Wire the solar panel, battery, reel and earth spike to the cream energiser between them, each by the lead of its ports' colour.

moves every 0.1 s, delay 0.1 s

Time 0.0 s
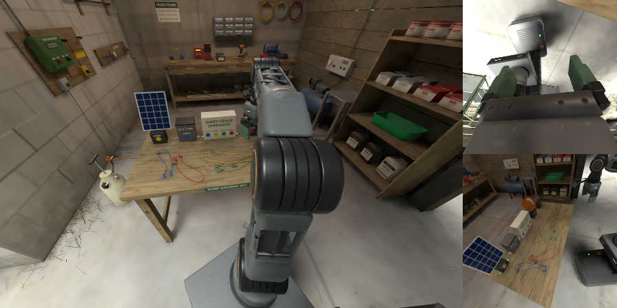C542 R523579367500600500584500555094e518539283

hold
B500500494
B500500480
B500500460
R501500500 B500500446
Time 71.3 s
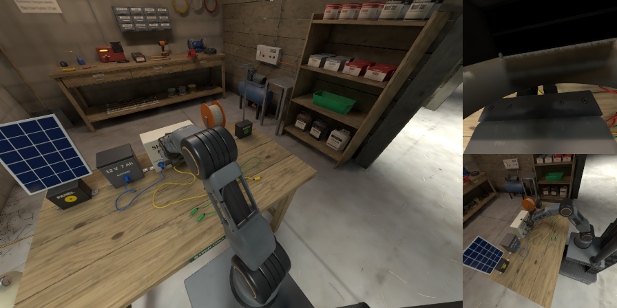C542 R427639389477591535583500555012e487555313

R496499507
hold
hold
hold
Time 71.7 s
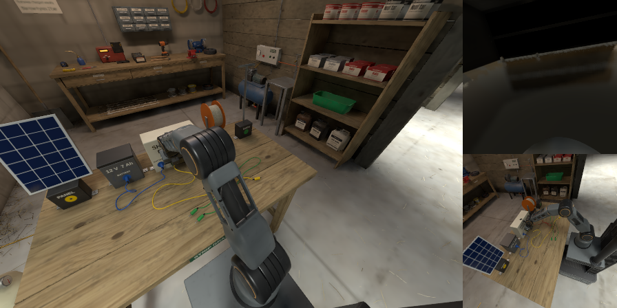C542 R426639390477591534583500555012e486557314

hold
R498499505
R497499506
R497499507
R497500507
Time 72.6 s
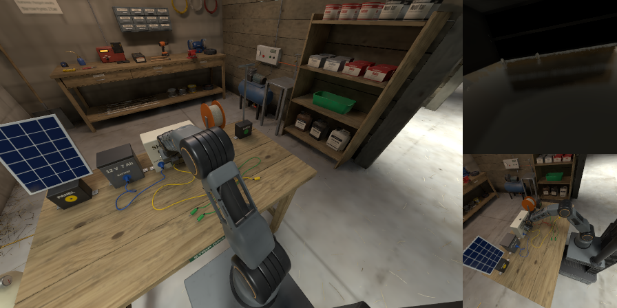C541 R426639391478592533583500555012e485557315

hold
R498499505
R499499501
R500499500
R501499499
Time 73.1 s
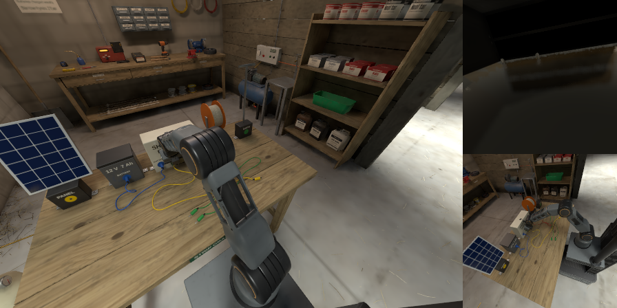C542 R426639391477591535583500555012e486557314

hold
R501499500
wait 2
R501499500500500500511
R500500500
hold
R500499500500500500520
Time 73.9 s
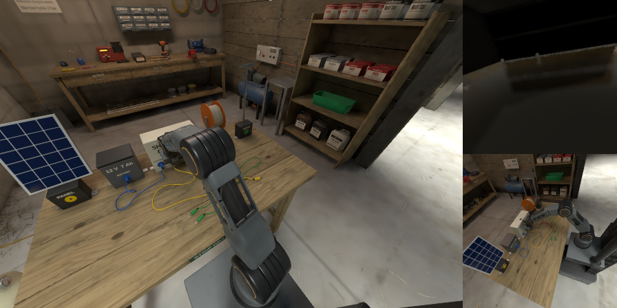C542 R426639391477591535583500555012e486557314

R501494498
R503488496
R507480491
R510474486
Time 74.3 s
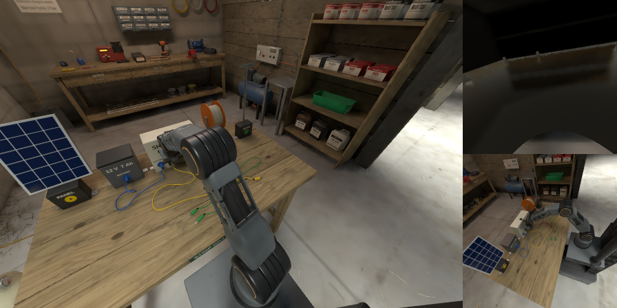C542 R427637390477591535583500555032e487555313

R512469483
R512471482
R510478485
R506486490
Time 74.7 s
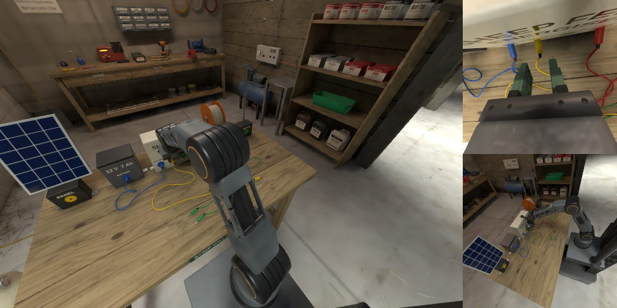C542 R431625383476591535583500555032e493549305

R503493496
hold
R500500500
hold
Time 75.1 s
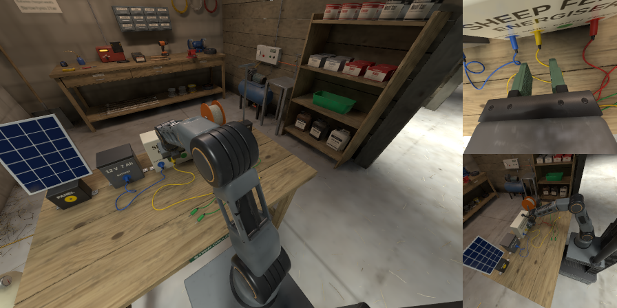C542 R433621381477591535583500555032e496547301

hold
hold
R507501499500504500500
R516503499500509500500
R531505498500517500500
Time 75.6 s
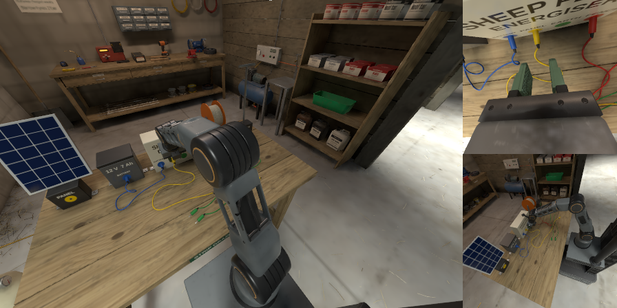C542 R435622380478591536585500552032e496546301

R543506497500524500500
R551507496501528500500
R554508495500529500500
R556509495500530500500
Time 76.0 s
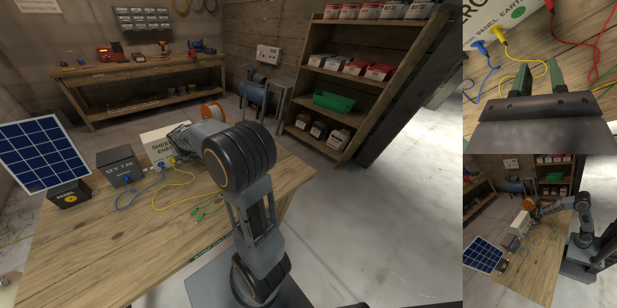C542 R453624379491590542598500520032e502543296

R556509495500531499500
R555509495500531499500
R555508494500531500500
R556508494500531500500
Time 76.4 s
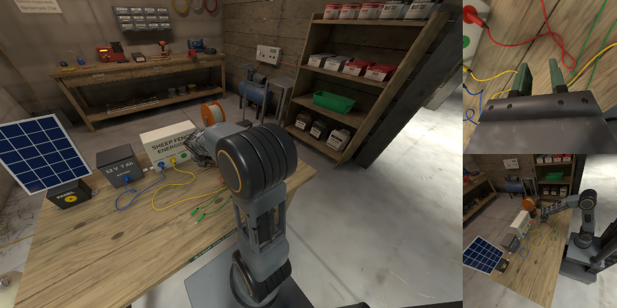C542 R477628377510591541597500476032e508541292

R556509494500531499500
R555509494500530499500
R554508493500530500500
R555508493499531500500
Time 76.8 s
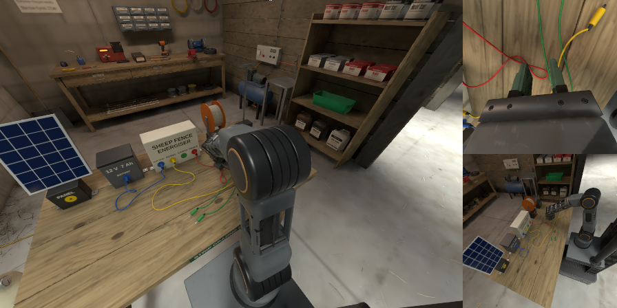C542 R500632374526590533577501437032e512541290

R555508493499531499500
R552508493500529499500
R547508493500527500500
R536506495500520500500
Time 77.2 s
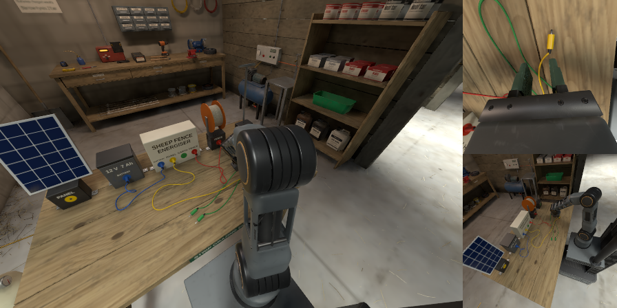C542 R522635370538591519543501410032e514541292

R522503497500513499500
R511501499500506499500
hold
hold
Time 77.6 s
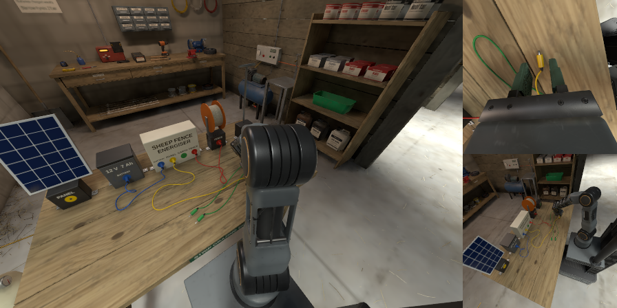C542 R530636369541591512528500404032e516541294

hold
hold
R500505500500501500500
R500511500
R500518501500501500500
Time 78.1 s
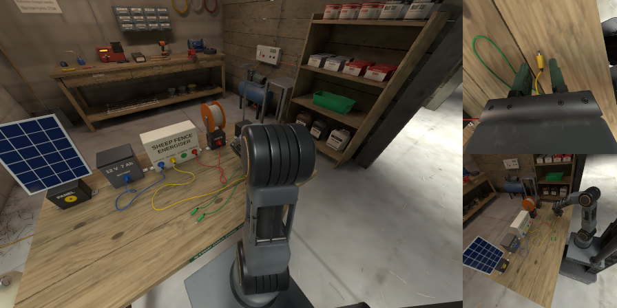C542 R530638369541591512527500404032e516541295

R500522501500501500500
R500521501
R500517500
R500512500
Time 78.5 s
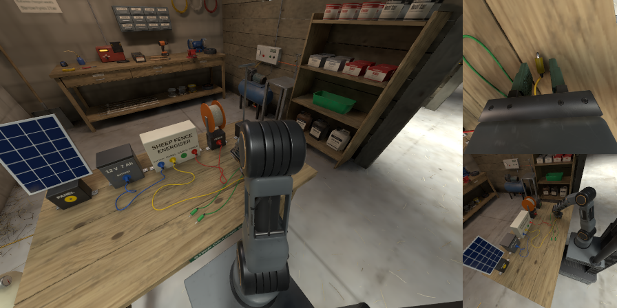C542 R530646370541590511526500404032e515543301

R500508500
hold
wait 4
R500501500500500500467
hold
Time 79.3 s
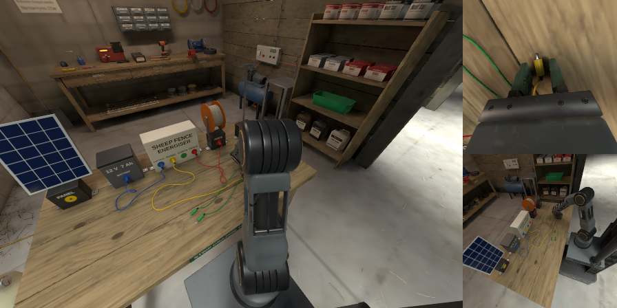C542 R530649370541591511526500404032e515544303

hold
hold
hold
R500501502
hold
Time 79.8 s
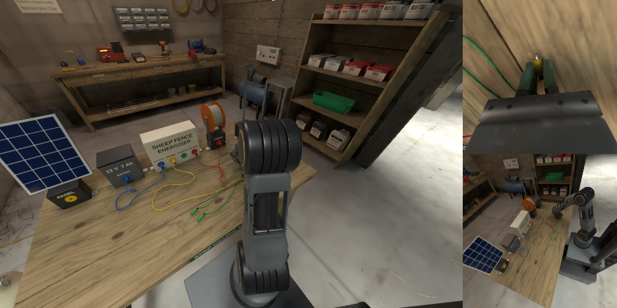C542 R530649369541591511526500404013e515544303

hold
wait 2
R500494501
R498486500500499500500
R489476498501495502500
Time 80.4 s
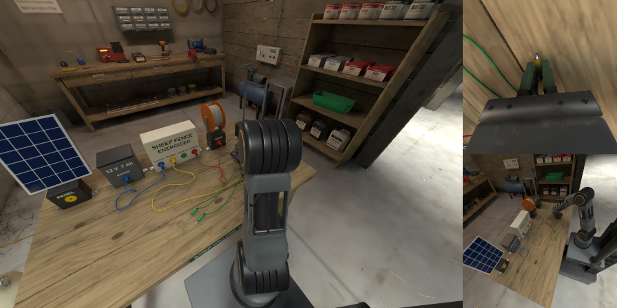C542 R530648370541591511526500404012e515544303

R476472495502489503500
R461480493503483505500
R451493491504478507500
R446500491504476508500
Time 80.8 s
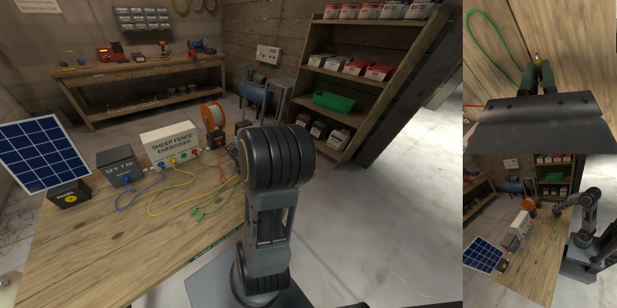C542 R521638368535592520540504409012e515541292

R444501490503475509500
R443501489502475509500
R444501489501475509500
R444502489501475509500
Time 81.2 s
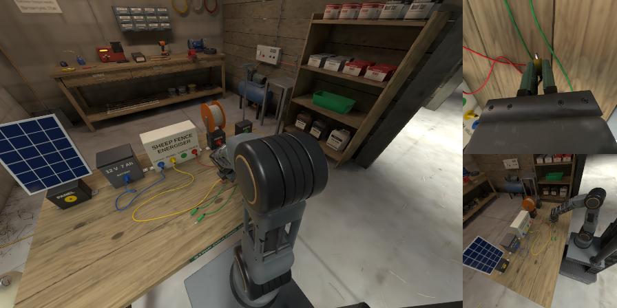C542 R498638364515593533569515429012e514540284

R444501489500475509500
R444501488500476509500
R444501488501478509500
R444501487501480508500
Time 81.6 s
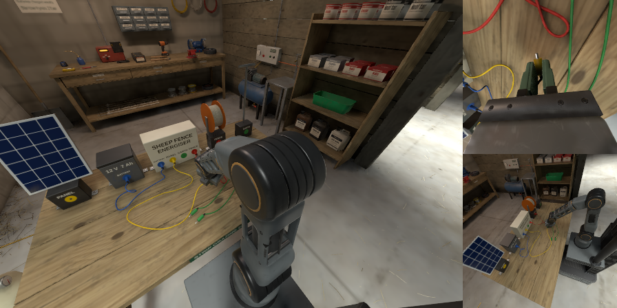C542 R474638359491593535587525457012e513540284

R443501487501480508500
R443500487501481508500
R444500487501482508500
R444500487501484508500
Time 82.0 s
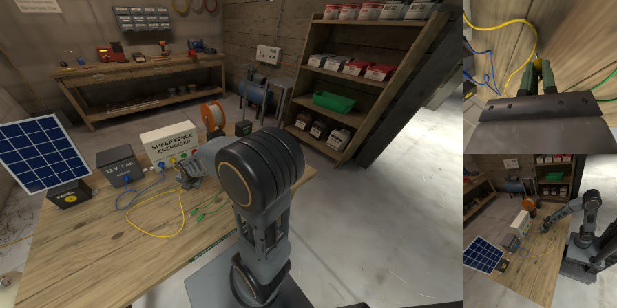C542 R451639354471590532592535483012e508540287

R444500488501485508500
R444500487501485508500
R445500487501486508500
R445500487501487508500
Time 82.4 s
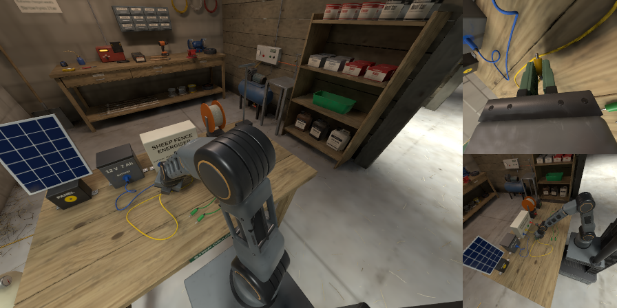C542 R427639348456586525589545505012e499543292

R445500487501488508500
R445499487501488508500
R445499487501489509500
R445499487500490509500
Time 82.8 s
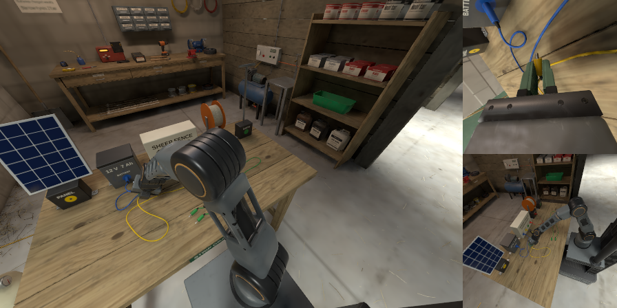C542 R404639343443580517582554521012e489547296

R444500487500490508500
R445499488500491508500
R446499488500492509500
R448499488499492509500
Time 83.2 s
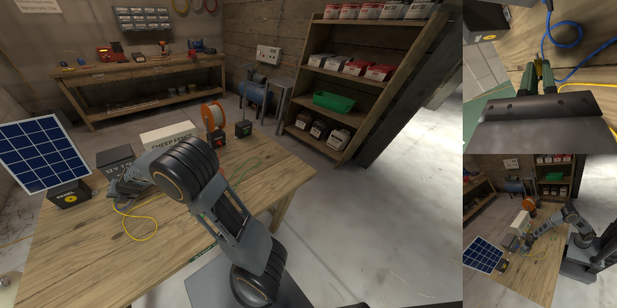C542 R381639338432573509571562532012e477554298

R452500488499493508500
R464500492500495506500
R477500495500497504500
R489499499
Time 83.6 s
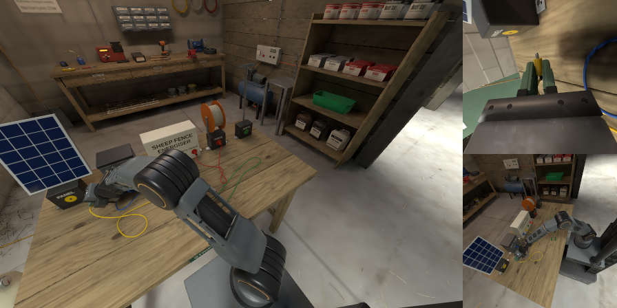C542 R362638333424565501561569539012e467563300

R496500500
R499500500
hold
hold
hold
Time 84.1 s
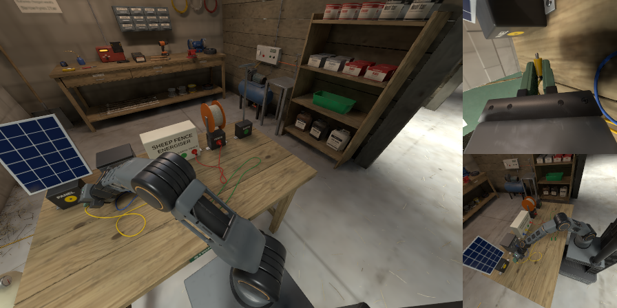C542 R359638332423564500559571539012e465565300

hold
R495500499
R488501497
R478502495
R471503494
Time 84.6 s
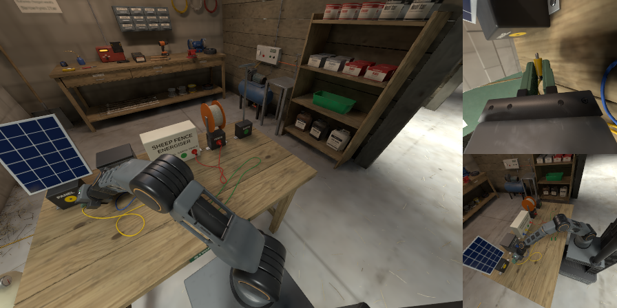C542 R356639332423564500559571539012e463566300

R469502494
R471502495
R478501500
R486500505
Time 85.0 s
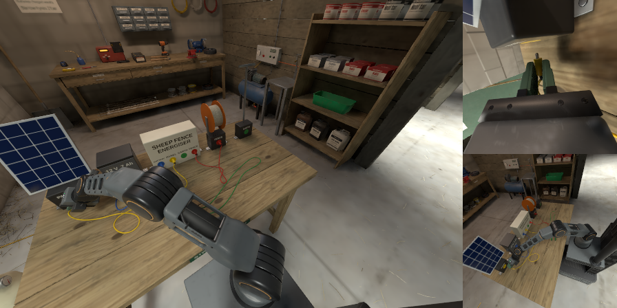C542 R343640330423564500559570539012e456575300

R491499507
R494500508
R496500507
R497500507
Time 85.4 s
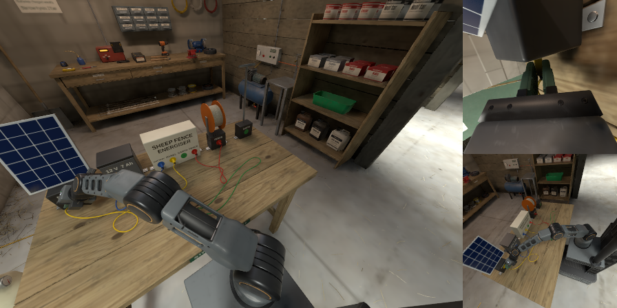C542 R339640332423564500559571539012e453581301

R497500507
R497500508
hold
hold
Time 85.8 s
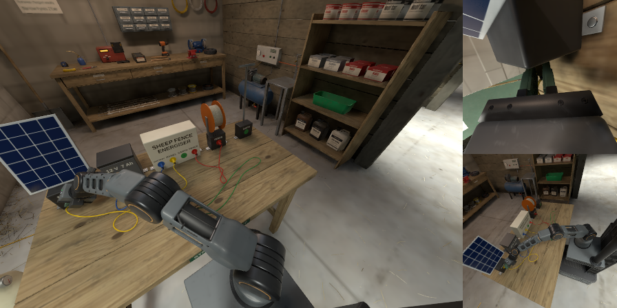C542 R339640334424564499559571539012e452583303

hold
R498500507
R498500508
R498501509
R497501508
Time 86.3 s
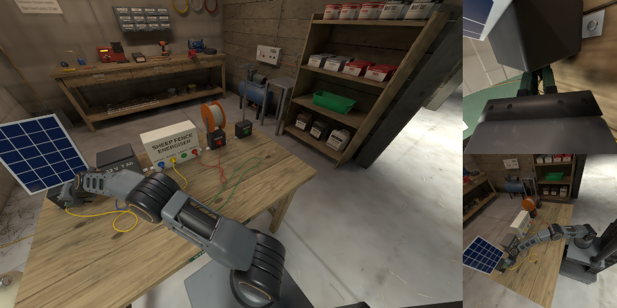C542 R339640334424564499559571539012e452584303

R497501509
R497500511
hold
R497501511
